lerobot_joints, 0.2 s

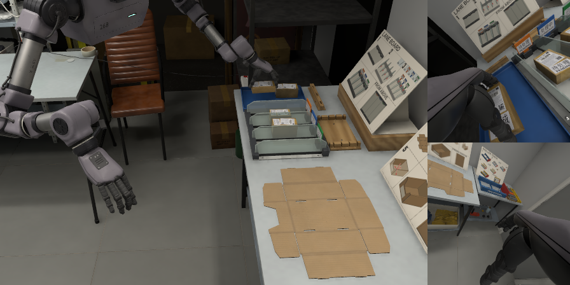R joints -2 40 120 31 -76 19, 467 -406 270, 0 0 -100, 100 0 0, 96, tips 15 -12 123, 26 105 124, 5 106 125, -16 106 122, -40 102 103. L joints -39 53 94 2 -36 82, 290 604 93, 0 0 -100, -74 -68 -1, 96, tips 13 15 122, 26 -106 124, 5 -106 126, -16 -106 121, -38 -95 107. Torso joints 612. Base. Camera 1181 -862 1016, -51 62 -59, 78 62 -2
{"right_j1.pos": -2.1, "right_j2.pos": 40.2, "right_j3.pos": 120.0, "right_j4.pos": 31.1, "right_j5.pos": -75.5, "right_j6.pos": 19.4, "right_grip.pos": 100, "right_thumb_x.pos": 15.0, "right_thumb_y.pos": -12.1, "right_thumb_z.pos": 123.1, "right_index_x.pos": 25.9, "right_index_y.pos": 105.4, "right_index_z.pos": 124.4, "right_middle_x.pos": 5.0, "right_middle_y.pos": 106.3, "right_middle_z.pos": 125.3, "right_ring_x.pos": -16.1, "right_ring_y.pos": 106.2, "right_ring_z.pos": 121.7, "right_little_x.pos": -39.7, "right_little_y.pos": 102.0, "right_little_z.pos": 103.2, "left_j1.pos": -38.9, "left_j2.pos": 52.9, "left_j3.pos": 94.1, "left_j4.pos": 2.2, "left_j5.pos": -36.2, "left_j6.pos": 82.2, "left_grip.pos": 100, "left_thumb_x.pos": 13.1, "left_thumb_y.pos": 15.0, "left_thumb_z.pos": 121.8, "left_index_x.pos": 26.0, "left_index_y.pos": -105.7, "left_index_z.pos": 123.7, "left_middle_x.pos": 5.0, "left_middle_y.pos": -105.8, "left_middle_z.pos": 125.8, "left_ring_x.pos": -16.1, "left_ring_y.pos": -105.9, "left_ring_z.pos": 121.1, "left_little_x.pos": -38.2, "left_little_y.pos": -95.1, "left_little_z.pos": 106.7, "t1.pos": 611.5, "forward.pos": 0.0, "left.pos": 0.0, "turn_left.pos": 0.0}

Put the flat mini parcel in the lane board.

{"right_j1.pos": -2.1, "right_j2.pos": 40.2, "right_j3.pos": 119.9, "right_j4.pos": 31.2, "right_j5.pos": -75.5, "right_j6.pos": 19.4, "right_grip.pos": 100, "right_thumb_x.pos": 15.0, "right_thumb_y.pos": -12.0, "right_thumb_z.pos": 123.1, "right_index_x.pos": 25.9, "right_index_y.pos": 105.4, "right_index_z.pos": 124.4, "right_middle_x.pos": 5.0, "right_middle_y.pos": 106.3, "right_middle_z.pos": 125.3, "right_ring_x.pos": -16.1, "right_ring_y.pos": 106.2, "right_ring_z.pos": 121.8, "right_little_x.pos": -39.7, "right_little_y.pos": 102.0, "right_little_z.pos": 103.2, "left_j1.pos": -30.4, "left_j2.pos": 48.1, "left_j3.pos": 98.2, "left_j4.pos": 6.2, "left_j5.pos": -45.8, "left_j6.pos": 71.7, "left_grip.pos": 95, "left_thumb_x.pos": 14.5, "left_thumb_y.pos": -15.5, "left_thumb_z.pos": 128.0, "left_index_x.pos": 24.9, "left_index_y.pos": -86.1, "left_index_z.pos": 127.6, "left_middle_x.pos": 5.0, "left_middle_y.pos": -99.5, "left_middle_z.pos": 126.5, "left_ring_x.pos": -16.0, "left_ring_y.pos": -102.4, "left_ring_z.pos": 121.8, "left_little_x.pos": -38.2, "left_little_y.pos": -95.4, "left_little_z.pos": 106.6, "t1.pos": 611.5, "forward.pos": 0.2, "left.pos": 0.0, "turn_left.pos": 0.0}
